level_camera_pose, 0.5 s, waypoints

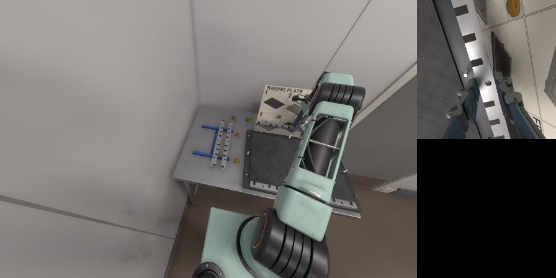R 520 604 569, -1 100 -1, 21 1 98, 26. Base. Head 12 52. Camera 715, 0 79 61, 100 0 0
R630651392499600499521501598026 B500500500 E500500

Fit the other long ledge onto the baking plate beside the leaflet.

R628650389501600499521500598000
